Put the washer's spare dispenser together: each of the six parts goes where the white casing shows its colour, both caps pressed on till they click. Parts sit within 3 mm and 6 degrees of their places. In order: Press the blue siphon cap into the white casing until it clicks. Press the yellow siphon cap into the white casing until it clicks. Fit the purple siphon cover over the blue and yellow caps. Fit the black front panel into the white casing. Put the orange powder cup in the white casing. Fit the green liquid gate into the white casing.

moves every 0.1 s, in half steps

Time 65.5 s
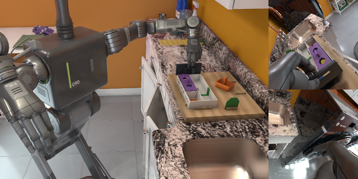C531 R444595367500600500576500435096t515488623i521606624m504606625r487607622l472604602e351571391 L575650574496600492500508600006t515462624i520441626m503442624r490460566l479461559e506611607

L501528496
L501530496
L501530498
L501530498
L501528498e498512499
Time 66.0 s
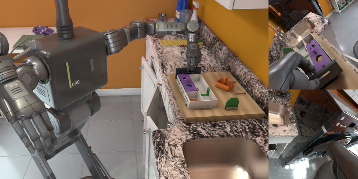C531 R444595367500600500576500435096t515488623i521606624m504606625r487607622l472604602e351571391 L575657574496600492500508600006t515462624i520441626m503442624r490460566l479461559e506612608

L501522498
L501514496
L501506498
L501502498t498499501i501506499m501501502
L501502498501500503500t498499502i502508499m502502502
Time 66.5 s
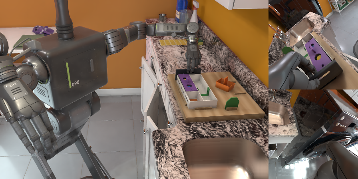C531 R444595366500600500576500435096t515488623i521606624m504606625r487607622l472604602e351571391 L575658574496600492500508600007t515464625i521442626m504442626r490460566l479461559e506613607

L501502498i502509498m502504501
Lt498495500i500511496
Lt498492498i499512495
Lt498488496i498510496m499501498
L499502502t499494498i499505498m499500499
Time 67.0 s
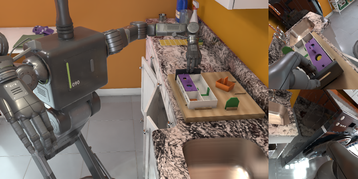C531 R444595366500600500576500435096t515488623i521606624m504606625r487607622l472604602e351571391 L576658574496600493500507600006t515465626i523444626m505444626r490460566l479461559e506613607

L500498500t500501500i500500501m500500501
Li500499500m501500501
L498496499t500503500i500499499m501499500
L498498499t500503500i500498499m500498499
Lt500503500i500498500m500497500
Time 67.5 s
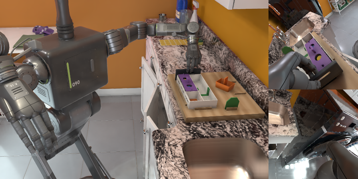C531 R444595367500600500576500435096t515488623i521606624m504606625r487607622l472604602e351571391 L575658574495600493500507600013t515468626i523440626m505441626r490460566l479461559e506613607

Lt500506499i500493499m500492499
Lt500507499i500488499m500490499
Li501492499m501493499
Lt500502499i501497500
Li501502500
L501488496
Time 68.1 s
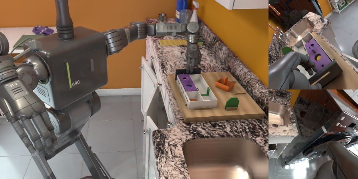C531 R444595367500600500576500435096t515488623i521606624m504606625r487607622l472604602e351571391 L575658574495600493500507600028t515474625i524431625m506432625r490460566l479461559e506613607

L501472498
L512456491500498500500
L532448482501492498500
L553452470503482499500
L570466463504472499500
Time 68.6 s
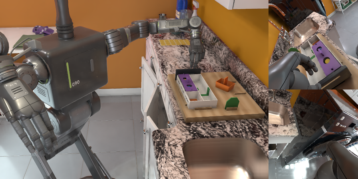C531 R444595367500600500576500435096t515488623i521606624m504606625r487607622l472604602e351571391 L580649572497600493495507600027t515474625i524433625m506432625r490460566l479461559e510610606

L579480458504464499500
L581488457504458499500
L581492457504456499500
L583494457505456498500
L584496456505456498500
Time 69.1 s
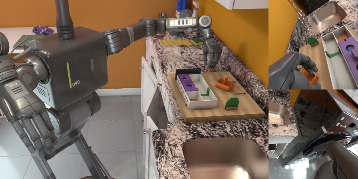C531 R444595367500600500576500435096t515488623i521606624m504606625r487607622l472604602e351571391 L600646562498600496462503593027t515474625i524433625m506432625r490460566l479461559e520606600

L584498456507456498500
L581506457505458498500
L579514458505462498500
L563526465503472497500
L542534479503482499500
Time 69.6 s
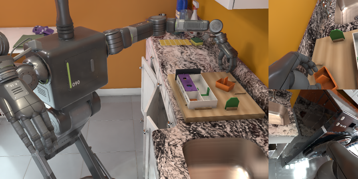C531 R444595367500600500576500435096t515488623i521606624m504606625r487607622l472604602e351571391 L619648553499600499435500576027t515474625i524433625m506432625r490460566l479461559e531602591

L518530492
L505516498
hold
hold
L499498497
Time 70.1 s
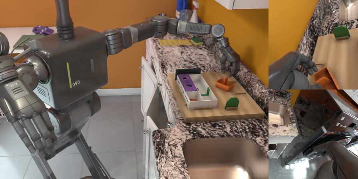C531 R444595367500600500576500435096t515488623i521606624m504606625r487607622l472604602e351571391 L621652552500600499432500574027t515474625i524433625m506432625r490460566l479461559e533602590

Lt500499500i500501500m500501500
L499504497t500495499m500502499
L499512497t500499500m500501500
L499516497
L499516497
L499516497
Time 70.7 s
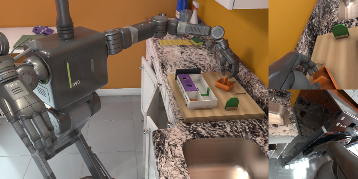C531 R444595367500600500576500435096t515488623i521606624m504606625r487607622l472604602e351571391 L621655552500600500432500574024t515473624i524433625m506433625r490460566l479461559e533602590

L499516497503500499500
L501516498
L501516498
L501516498
L499516497
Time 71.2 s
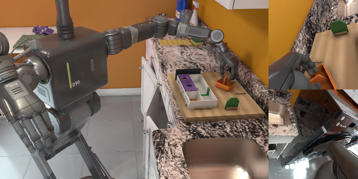C531 R444595367500600500576500435096t515488623i521606624m504606625r487607622l472604602e351571391 L621659552500600501432500574025t515473624i524434625m506433625r490460566l479461559e533602590

L499516497
L501514498
L501508498
hold
hold
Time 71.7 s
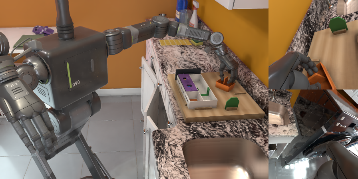C531 R444595367500600500576500435096t515488623i521606624m504606625r487607622l472604602e351571391 L621662552500600501432500574025t515473624i524434625m506433625r490460566l479461559e533602589

hold
Lt501492500i497507500m498507500
Lt501488500m497508501
Li498507500m498508500
Li499507500m499506500
Lt500496499i500507499m500504499
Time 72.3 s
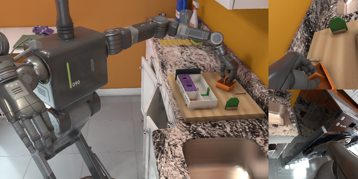C531 R444595367500600500576500435096t515488623i521606624m504606625r487607622l472604602e351571391 L621662552500600501432500574005t516462625i521443626m504443626r490460566l479461559e533602589

Lt500496499i500504500
Lt499495499i500504500m501503499
Lt499493498i500507499m501504499
Lt499492497i499508498m501504498
Lt499491497i499508498m500505498
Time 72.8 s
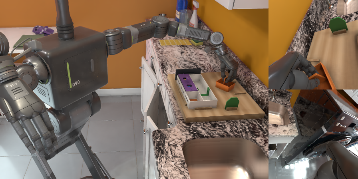C531 R444595367500600500576500435096t515488623i521606624m504606625r487607622l472604602e351571391 L621662552500600501432500574002t515462625i521446626m505444626r490460566l479461559e533602589

Lt499489496i499508497m500504497
Lt500488495i499504498
hold
L499492497
L499476497
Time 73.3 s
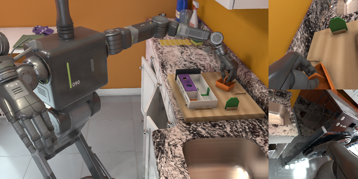C531 R444595367500600500576500435096t515488623i521606624m504606625r487607622l472604602e351571391 L621662552500600501432500574002t514461624i520445626m504444625r490460566l479461559e533602590

L494454494500502500500
L486436486500506500500
L465428468500514500500
L437432450500524500500
L413446433500532500500
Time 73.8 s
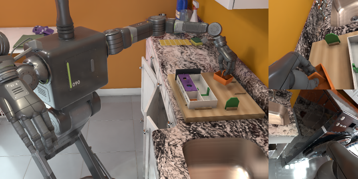C531 R444595367500600500576500435096t515488623i521606624m504606625r487607622l472604602e351571391 L613647545501600500441500581002t514461624i520444626m504444625r490460566l479461559e530602593

L403462425500536500500e472510524
L398474421499538502500e476512519
L398480421499538502500e483510513
L400482422499540502500e487504508
L399484420499540502500e492502504
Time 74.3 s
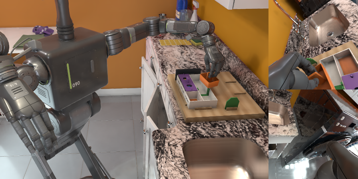C531 R444595367500600500576500435096t515488623i521606624m504606625r487607622l472604602e351572391 L589642527501600500469500595002t514461624i520444626m504444625r490460566l479461559e524604597

L402498423499538502500e497502501
L410514430499534502500e499500497
L432530446499526502500e501500498
L463536468499516502500e501500498
L486534486e501502498
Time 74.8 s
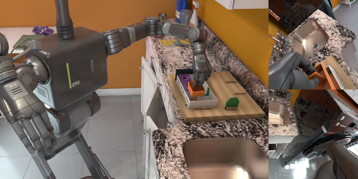C531 R444595366500600500576500435096t515488623i521606624m504606625r487607622l472604602e351571391 L572647514500600500491500600002t514461624i520444626m504444625r490460566l479461559e524604597

L497518497500502500500
L501504498
hold
hold
L502500501495500502500
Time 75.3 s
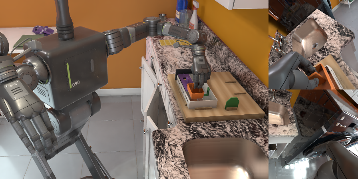C531 R444595366500600500576500435096t515488623i521606624m504606625r487607622l472604602e351571391 L572648514501600500491500600002t514461624i520444626m504444625r490460566l479461559e524604597

L501502503490502503500
L501504503488502504500
L499502502488500504500
L499502502488500504500
L499504502490500503500
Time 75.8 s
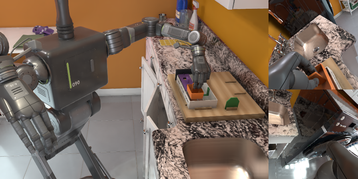C531 R444595367500600500576500435096t515488623i521606624m504606625r487607622l472604602e351571391 L572649515497599490492510599002t514461624i520444626m504444625r490460566l479461559e522605599

L500508500493500502500
L501510498
L501512498
L501514498
L501518498
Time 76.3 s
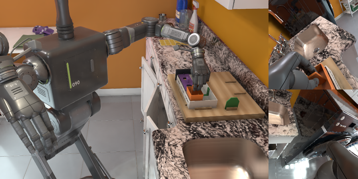C531 R444595366500600500576500435096t515488623i521606624m504606625r487607622l472604602e351571391 L572652515497599488492512599002t514461624i520444626m504444625r490460566l479461559e521606600

L501524498
L501528498
L501530498
L501528498
L501522498
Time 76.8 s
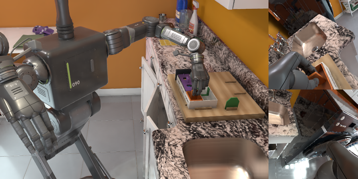C531 R444595367500600500576500435096t515488623i521606624m504606625r487607622l472604602e351571391 L572659515497599488492512599002t514461624i520444626m504444625r490460566l479461559e521605599

L501516498
L500512500
hold
L501502498
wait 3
L503498499t499500500i500501499m500500501
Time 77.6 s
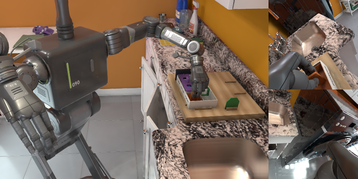C531 R444595366500600500576500435096t515488623i521606624m504606625r487607622l472604602e351571391 L572662515497599488492512599002t514461623i520444626m504444625r490460566l479461559e522605599

Lt500501500i500501500m500501500
L501496498i500499500m500499500
Lt500501500i500498500m500498499
Lt500501500i499497500m500497500
Lt500502500i499497500m500497500
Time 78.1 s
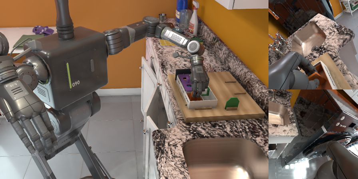C531 R444595367500600500576500435096t515488623i521606624m504606625r487607622l472604602e351571391 L572661515497599488492512599007t514463624i520442626m504442625r490460566l479461559e522605599

Lt500507500i500492500m500493500
Lt501507500i503493499m501494500
Lt501506500m502496500
hold
Li502500500
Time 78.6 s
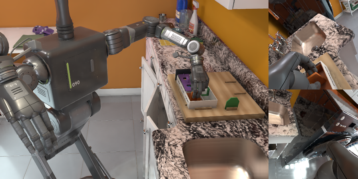C531 R444595366500600500576500435096t515488623i521606624m504606625r487607622l472604602e351571391 L572661515497599488492512599021t515471624i522434625m506435625r490460566l479461559e522605599

L502500501
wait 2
L501500498
hold
L501500498
L501492498
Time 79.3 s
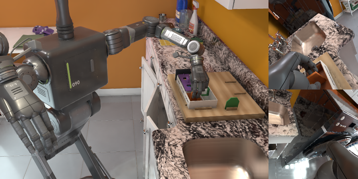C531 R444595366500600500576500435096t515488623i521606624m504606625r487607622l472604602e351571391 L572661515497599488492512599021t515471624i524435625m506435625r490460566l479461559e522605599

L501476498
L506456496
L515438495
L538436488503500499500
L569448478504500499500
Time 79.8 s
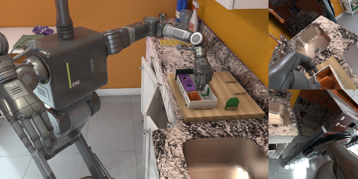C531 R444595367500600500576500435096t515488623i521606624m504606625r487607622l472604602e351571391 L576650514498599489492511599021t515471624i524435625m506435625r490460566l479461559e523605598

L594464468507500498500
L606478464509500499500
L608486464510500497500
L608492466510498497500e568470410
L603500467510498497500e561470407
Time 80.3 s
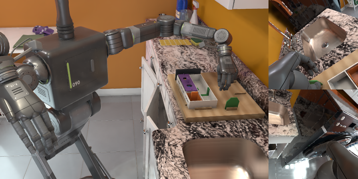C531 R444595366500600500576500435096t515488623i521606624m504606625r487607622l472604602e351571391 L602646506498600496491504600021t515471624i524435625m506435625r490460566l479461559e541599580

L594512470510498497500
L572524477508500496500
L543530488
L518524498
L504514501
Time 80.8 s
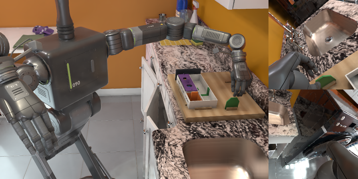C531 R444595366500600500576500435096t515488623i521606624m504606625r487607622l472604602e351571391 L614651503499600500491500600021t515471624i524435625m506435625r490460566l479461559e549597565

hold
L498498499
hold
hold
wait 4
L499504497t500502500i500499500m500498500
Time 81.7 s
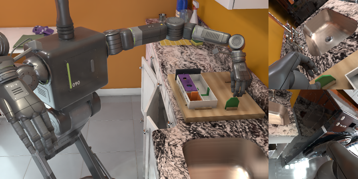C531 R444595366500600500576500435096t515488623i521606624m504606625r487607622l472604602e351571391 L614651503500600500491500600021t515471624i524435625m506435625r490460566l479461559e549597565

L500510494
L500516494m500499500
L500516494502502501500
L501518498
L501516498500502500500
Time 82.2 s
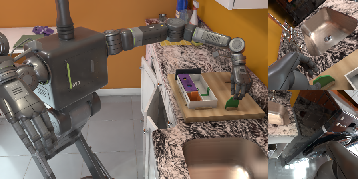C531 R444595366500600500576500435096t515488623i521606624m504606625r487607622l472604602e351571391 L614655501499600500492500600024t515473624i524434625m506434625r490460566l479461559e550598563

L500516500
L498518499501502498500
L498518499
L498518499
L500516500
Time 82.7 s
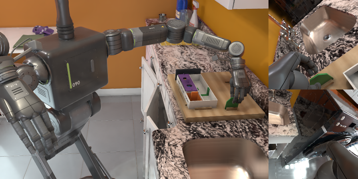C531 R444595366500600500576500435096t515488623i521606624m504606625r487607622l472604602e351571391 L615659501500600500493500600024t515473624i524434625m506434625r490460566l479461559e550600563

L500516500
hold
hold
hold
Lt501493500i497507500m498508500
Lt501488500i498507500m498508501
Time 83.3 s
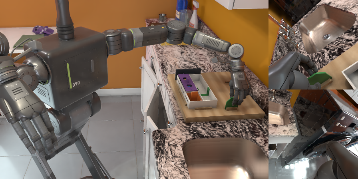C531 R444595366500600500576500435096t515488623i521606624m504606625r487607622l472604602e351571391 L615662501500600500493500600022t515472624i523435625m506435625r490460566l479461559e550601563

Li498507500m498508501
Li499507500m499506500
Lt500496500i499506499
Lt499495500i500504500m500503499
Lt499492499
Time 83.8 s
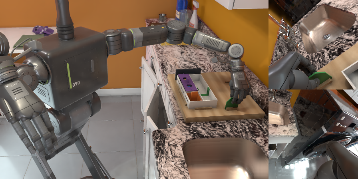C531 R444595366500600500576500435096t515488623i521606624m504606625r487607622l472604602e351571391 L615662502500600500493500600002t516462625i521445625m504445626r490460566l479461559e550601563

Lt499491499
Lt499491498i500502500
L499500497t499492496i500503499m501502499
Lt498496497i500504499m501503499
Lt497500498i499505498
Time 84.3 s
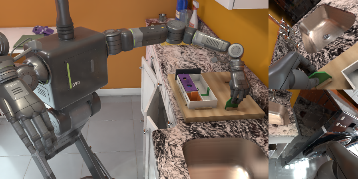C531 R444595366500600500576500435096t515488623i521606624m504606625r487607622l472604602e351571391 L614662502500600500493500600001t515461624i521445626m504445626r490460566l479461559e550601563

Lt497498497i499505497m500504498
Lt498496497i499504498
L500496500
L500486500
L499470502
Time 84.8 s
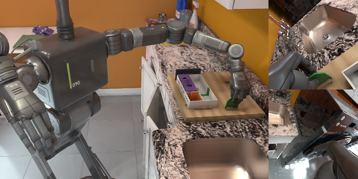C531 R444595366500600500576500435096t515488623i521606624m504606625r487607622l472604602e351571391 L615661501500600500493500600001t514463623i520447625m504447624r490460566l479461559e550601563

L494454504
L486442514499500502500
L469438534e477478547
L450438557e464482572
L436450573499500502500
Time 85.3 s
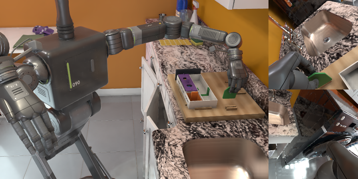C531 R444595366500600500576500435096t515488623i521606624m504606625r487607622l472604602e351571391 L609648507500600500493500600001t514463623i520447625m504447624r490460566l479461559e546597572

L429464581501500504500
L427476585
L428484583501500504500
L436500573
L444516561
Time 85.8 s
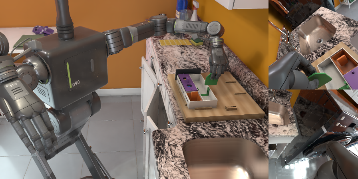C531 R444595367500600500576500435096t515488623i521606624m504606625r487607622l472604602e351571391 L592643527498600500493500600001t514463623i520447625m504447624r490460566l479461559e531601592

L465528539501502503500
L483530517
L497520501
hold
hold
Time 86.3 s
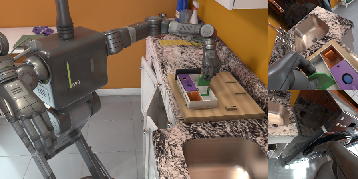C531 R444595367500600500576500435096t515488623i521606624m504606625r487607622l472604602e351571391 L587649532497600500494499600001t514463623i520447625m504447624r490460566l479461559e526604596

hold
hold
L498500499496498501500
L498502499490496499500
L498504499488496498500
L499502497489496496500e484514509
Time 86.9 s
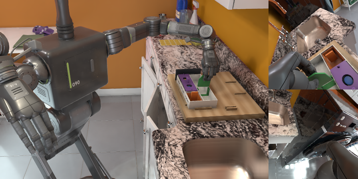C531 R444595367500600500576500435096t515488623i521606624m504606625r487607622l472604602e351571391 L587649532497600495492505600001t514463623i520447625m504447624r490460566l479461559e524604598

L499502497489496496500
L499502497489496496500
L501502498
L501504498496498499500
L501504498
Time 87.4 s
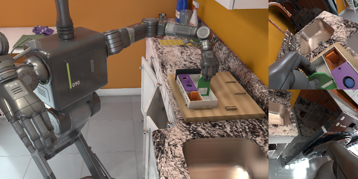C531 R444595367500600500576500435096t515488623i521606624m504606625r487607622l472604602e351571391 L587650532500599488490512599001t514463623i520447625m504447624r490460566l479461559e521606599

L501504498
L501504498
L501504498
L501506498
L501506498
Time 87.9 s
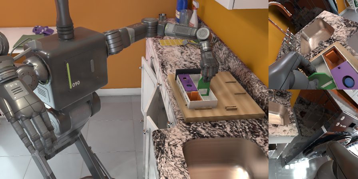C531 R444595367500600500576500435096t515488623i521606624m504606625r487607622l472604602e351571391 L587651532500599488489512599001t514463623i520447625m504447624r490460566l479461559e521606600

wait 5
L501500496
hold
hold
hold
L499508496
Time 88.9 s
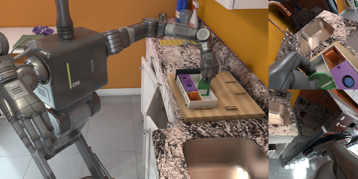C531 R444595367500600500576500435096t515488623i521606624m504606625r487607622l472604602e351572391 L587652532500599488489512599001t514463623i520447625m504447624r490460566l479461559e521606599

L499518496
L501528498
L501532498
L501532498
L501528498
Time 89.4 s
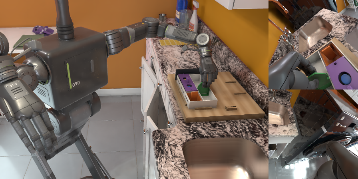C531 R444595367500600500576500435096t515488623i521606624m504606625r487607622l472604602e351572391 L587659532500599488489512599001t513463623i520448624m504447624r490460566l479461559e522606599

L501518498
L501512498
L501506496
hold
Li501496502m500497502
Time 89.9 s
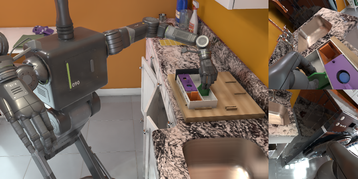C531 R444595367500600500576500435096t515488623i521606624m504606625r487607622l472604602e351571391 L587661532501599488489512599001t513463623i520448624m504447624r490460566l479461559e522606599

Li502494502m499496502
Li503494502m499494503
L501500496t500498499i501499500m500499500
L501498496t500501500i498504498m501503498
Lt500502501i498504499m501503498
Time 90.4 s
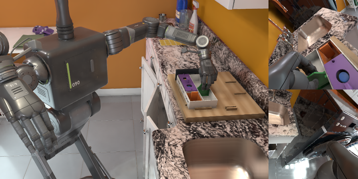C531 R444595367500600500576500435096t515488623i521606624m504606625r487607622l472604602e351571391 L587661532500599488489512599004t513463623i521445625m504445625r490460566l479461559e522606599

Lt500503500i498501499m500501499
L501498496t500503500i499498500m500498500
Lt500503500i499497500m499497500
Lt501507501i501491500m500491500
Li502491500m501492500
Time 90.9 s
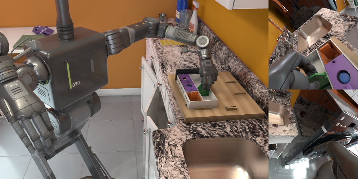C531 R444595367500600500576500435096t515488623i521606624m504606625r487607622l472604602e351572391 L587661531500599488489512599015t514469623i520440625m504440625r490460566l479461559e522606599

Lt501504501i503493500m502493500
L501496498t501502501i502496501m502496501
L501480498t501506500i502492500m501492500
L500460500t501512500i501488500m501488500
L497430503t500516500i501484500m500484500
